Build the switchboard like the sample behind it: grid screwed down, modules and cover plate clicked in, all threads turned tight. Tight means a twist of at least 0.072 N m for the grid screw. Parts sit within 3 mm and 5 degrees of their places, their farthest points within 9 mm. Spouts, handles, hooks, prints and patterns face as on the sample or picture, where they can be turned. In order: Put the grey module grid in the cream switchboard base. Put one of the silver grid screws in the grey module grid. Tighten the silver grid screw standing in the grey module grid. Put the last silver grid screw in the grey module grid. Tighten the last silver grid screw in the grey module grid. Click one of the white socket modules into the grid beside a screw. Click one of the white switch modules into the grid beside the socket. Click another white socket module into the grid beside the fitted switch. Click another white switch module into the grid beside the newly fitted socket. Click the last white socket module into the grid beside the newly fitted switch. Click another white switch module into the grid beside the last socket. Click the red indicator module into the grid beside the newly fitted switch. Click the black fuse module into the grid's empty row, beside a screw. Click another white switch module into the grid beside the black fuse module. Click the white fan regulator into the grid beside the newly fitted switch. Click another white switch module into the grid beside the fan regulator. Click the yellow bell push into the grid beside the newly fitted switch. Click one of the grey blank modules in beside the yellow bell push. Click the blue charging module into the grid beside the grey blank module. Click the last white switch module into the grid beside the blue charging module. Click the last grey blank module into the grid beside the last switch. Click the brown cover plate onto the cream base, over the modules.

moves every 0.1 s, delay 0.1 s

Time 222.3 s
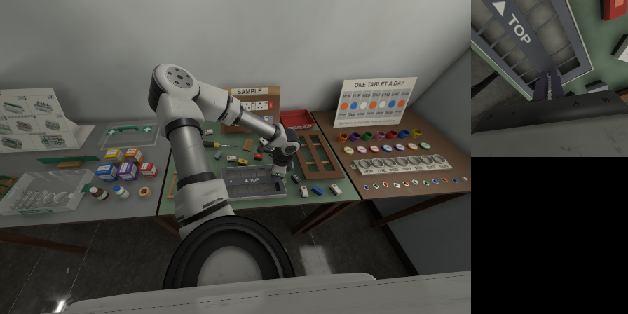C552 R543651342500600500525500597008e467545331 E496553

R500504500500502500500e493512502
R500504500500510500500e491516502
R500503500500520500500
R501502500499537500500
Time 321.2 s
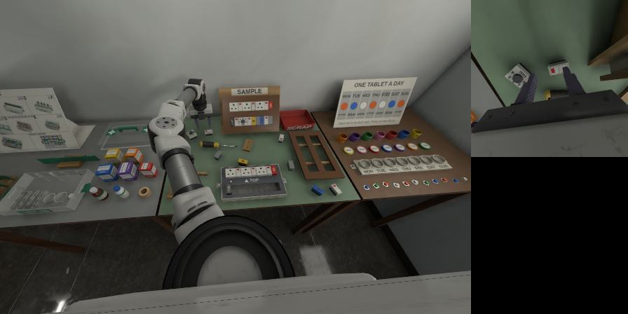C552 R455648419500600500598500520052e453576330 E496553

R501500500
R503500500
R505500500
R506500500500499500500
R506500499
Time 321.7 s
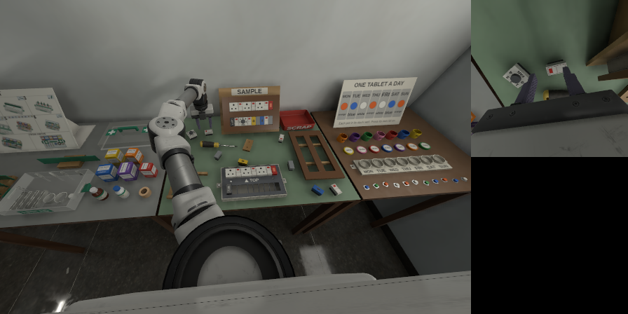C552 R457648419500600500598500520052e453576330 E496553

R506500499
R505500500
R505500500500499500500
R506500500
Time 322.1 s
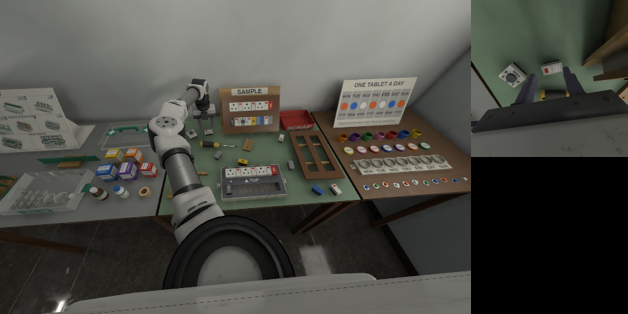C552 R459648419500600500598500521052e453575330 E496553

R504500499
hold
R500500500
hold
hold
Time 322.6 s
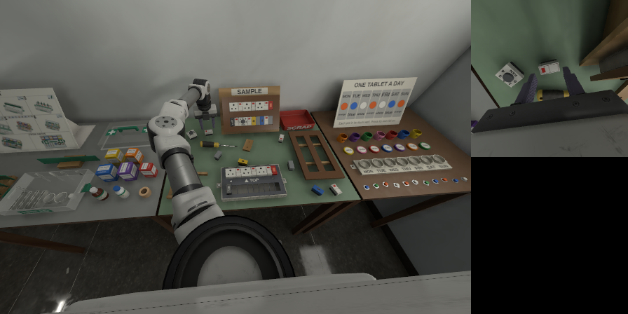C552 R461648419500600500598500521052e453575330 E496553

R500506500
R500511500
R500517500
R500520500
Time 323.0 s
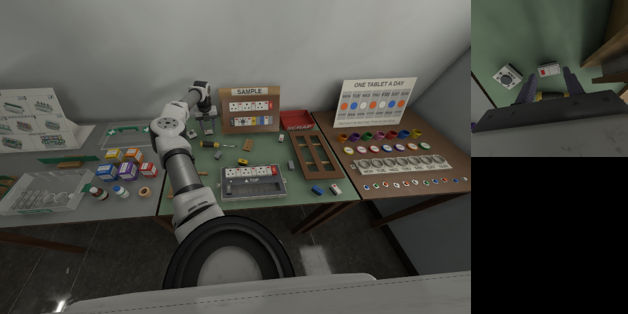C552 R461651419500600500598500521052e454577330 E496553

R500515500
R500506500500500500460
R500501500500500500460
R500500500500500500460
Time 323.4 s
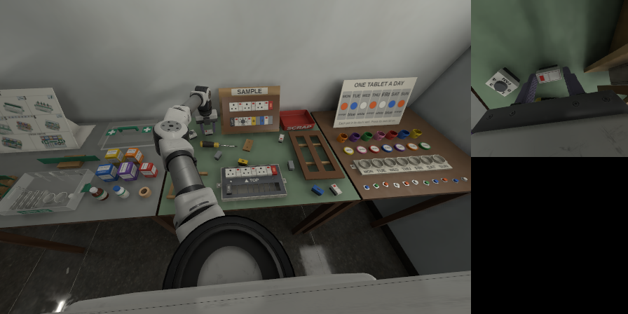C552 R461656419500600500598500521049e455580331 E496553

R500500500500500500460
R500499500500500500490
R500494500500500500490
R500487500500500500490
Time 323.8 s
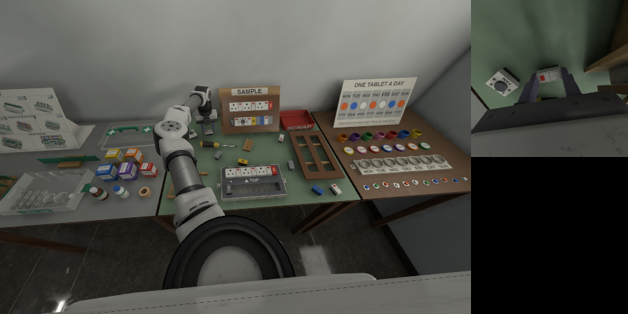C552 R461655419500600500598500521044e454579331 E496553

R501474498500501500500
R502464495500503500500
R507469483500509500500
R512480469500516500500
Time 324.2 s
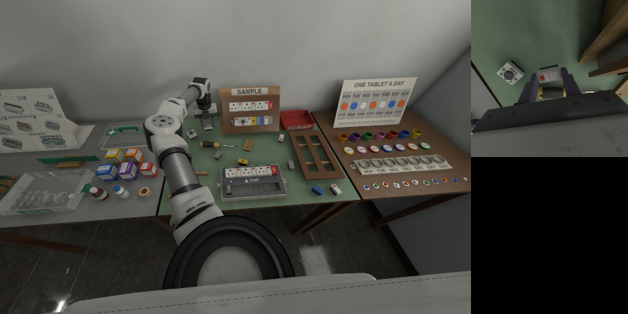C552 R461644417500600500598500518044e452574329 E496553

R518491455499523500500
R522497445499529499500
R525501440499532499500
R525501439499533499500
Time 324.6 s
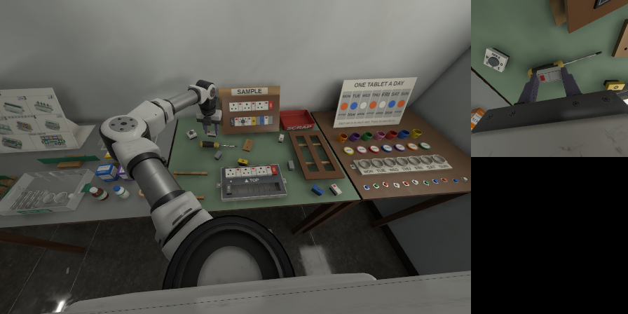C552 R470640398499600501598501481044e437566317 E496553

R525501439499533499500e476495471
R525500439499533499500e480495473
R526500439499533500500e483494475
R526500439499533500500e487494479
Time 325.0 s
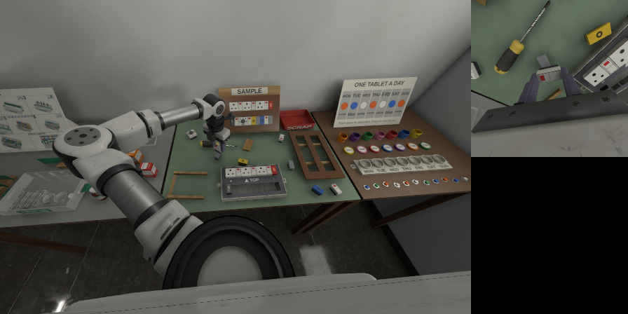C552 R481640372500600501578501437044e426562304 E496553

R525501440498533499500e489495481
R525501440498533499500e490497483
R525501441499532499500
R524501445500530499500
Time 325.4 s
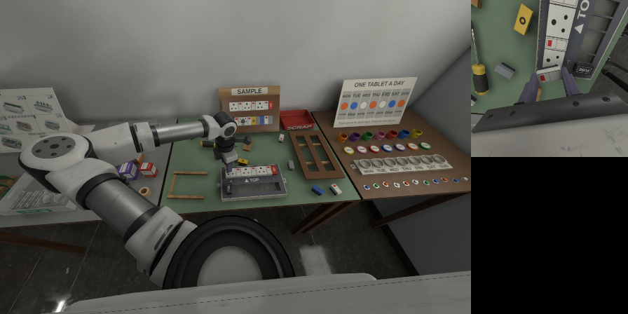C552 R491640346500600500540500408044e421559295 E496553

R518505457500524500500
R513509470499516500500
R507509485499508500500
R503506495499503500500
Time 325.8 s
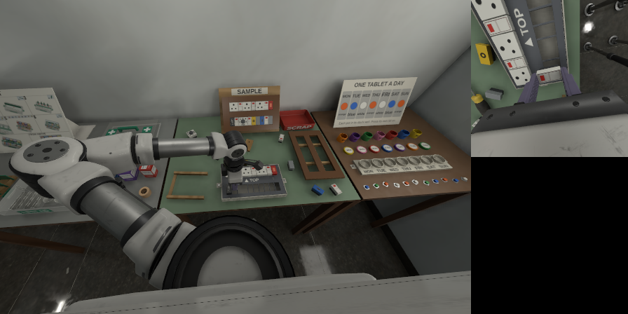C552 R499643329500600500510500400044e420559293 E496553

R501503499
hold
R500500500
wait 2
R499503500
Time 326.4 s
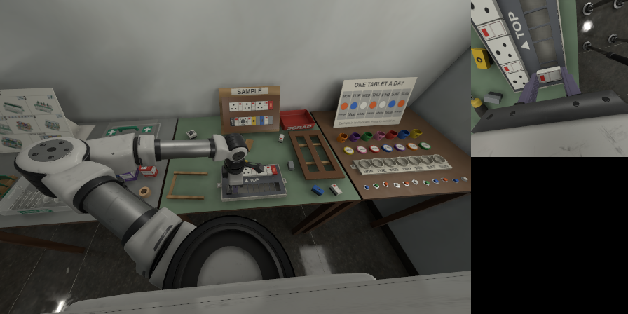C552 R499644329500600500509500400044e420560294 E496553

R499506500500499499500
R499511500
R499515500
R500517500
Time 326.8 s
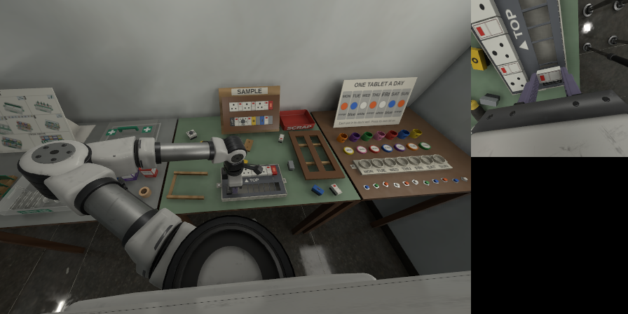C552 R498647329501600500509500400044e419562293 E496553

R500516500
R500516500
R500516500
R500514500500500500500
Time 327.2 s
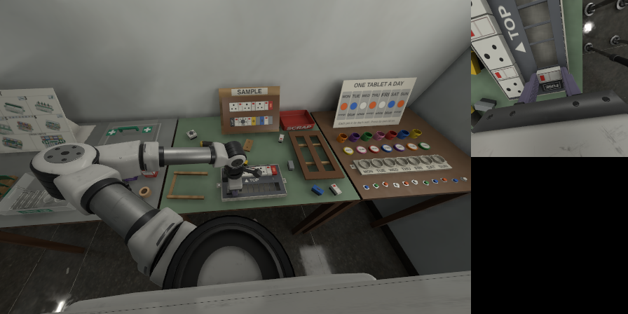C552 R499653329500600500509500400044e420565295 E496553

hold
R500507500
R500502500
R500500500
R500499500
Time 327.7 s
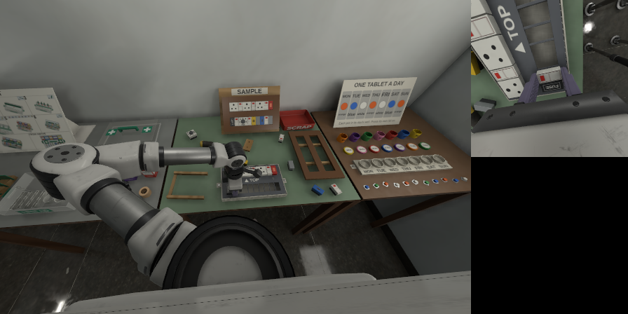C552 R499652329500600500509500400044e420565295 E496553

hold
R500498500
hold
hold
R500500500
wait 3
R500500500500500500510
R500500500500500500508
hold
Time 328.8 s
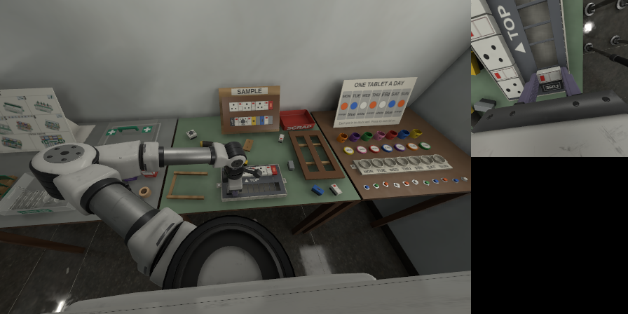C552 R498652329500600500509500400044e420565295 E496553

hold
R500498500
R500492500
R499484500
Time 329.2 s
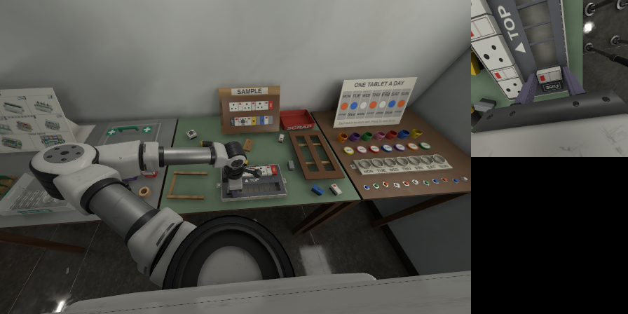C552 R499652329500600500509500400052e420564294 E496553

R499477501500499500500
R496477506500495500500
R489486516500489500500
R481495527500482500500
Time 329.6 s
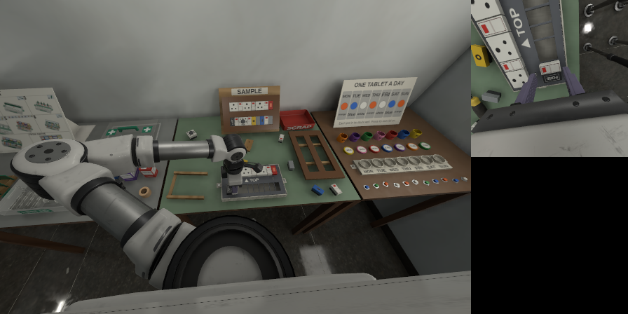C552 R498643330500600501512501401052e419559292 E496553

R473500539500473500500
R467501547500467501500
R465502550500465501500
R465502551500465500500
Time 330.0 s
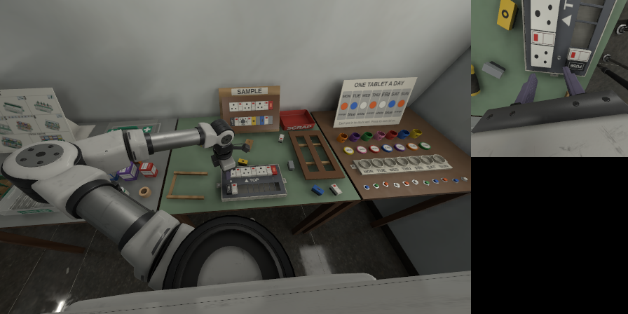C552 R485642348500600500553500415052e419560292 E496553

R464502551500465500500
R464501551501465501500
R464501551501465501500
R464502551501465501500
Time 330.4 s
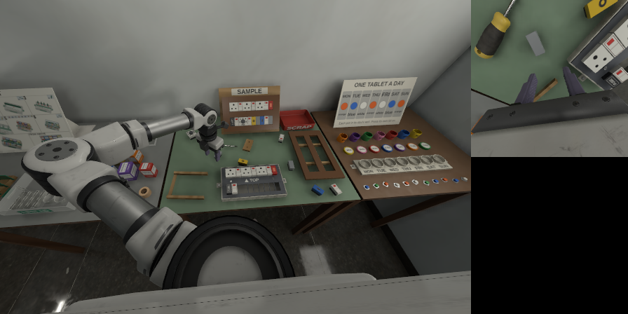C552 R471643367500600500586499448052e421562296 E496553

R464502551501464501500
R465501552501464501500
R465501552501465501500
R465501551501465501500
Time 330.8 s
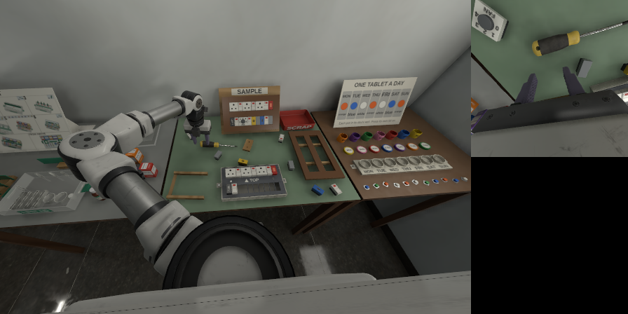C552 R455643389500600500600500499052e427565305 E496553

R466502550501466501500
R470503545501470501500
R478508533501478501500
R487510521501486501500
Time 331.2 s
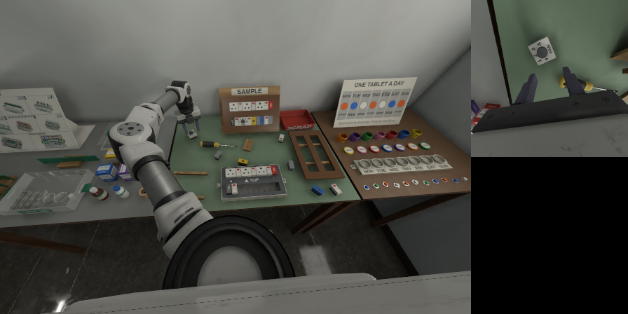C552 R441644409501600500588500547052e440572320 E496553

R494508510
R498505504500499501500
hold
hold
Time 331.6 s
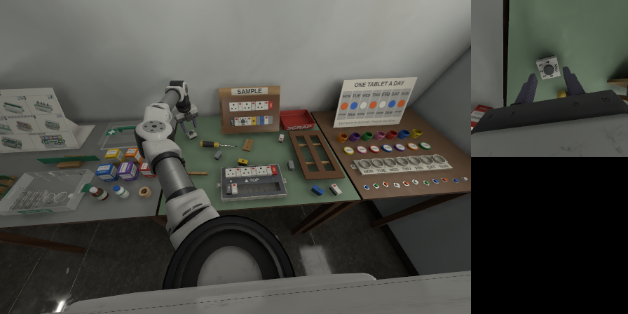C552 R437648415500600500581500558052e447576326 E496553

hold
hold
hold
R500505499500499500500
R500511498
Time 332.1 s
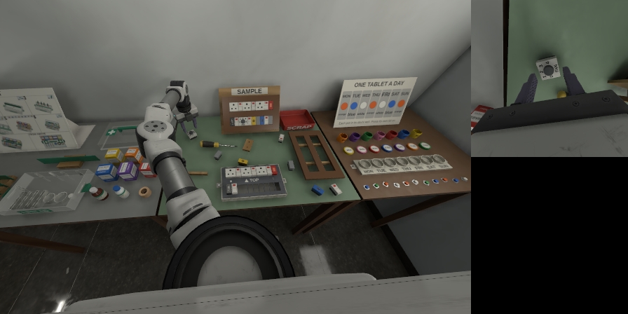C552 R437648415500600500582500558052e447576326 E496553

R499518499500499500500
R499520500
R500514500
R501506500500500500460
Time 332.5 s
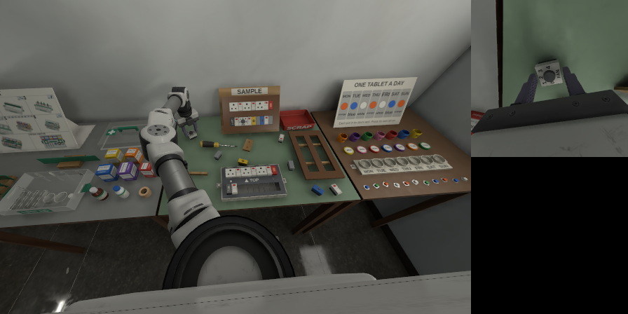C552 R436655414500600500581500559052e447579326 E496553

R501501500500500500460
R500500500500500500460
hold
R500500500500500500490
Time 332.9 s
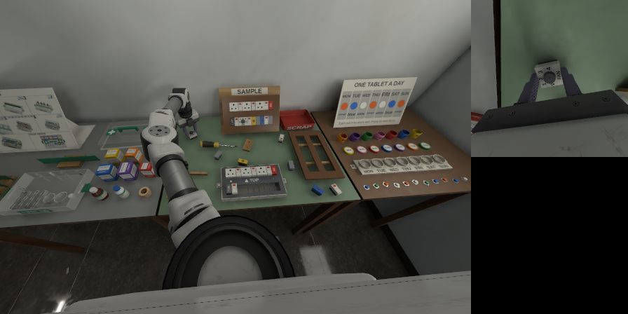C552 R437656414500600500581500559044e448580326 E496553

R500500500500500500490
R500499500500500500490
R500495500
R500488499
R501474498500501500500
R503464496500503500500
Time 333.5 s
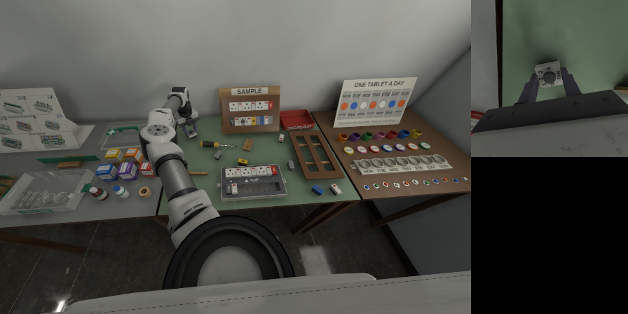C552 R437653414500600500581500559044e447579326 E496553

R511468487500509500500
R520480475500517499500
R529491463500526499500
R537497455499532499500
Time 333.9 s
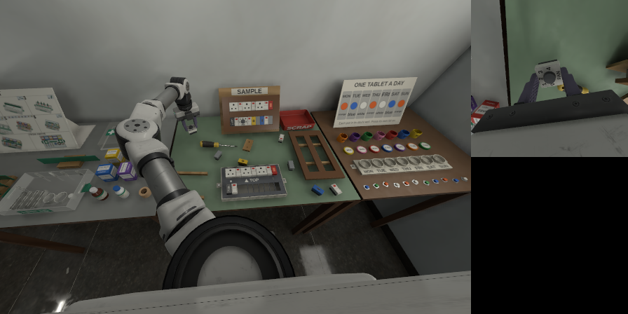C552 R441641409499600501588500547044e438569319 E496553

R541500450499535499500
R541501449499535499500
R541501450499536499500e482495475
R542501450499536499500
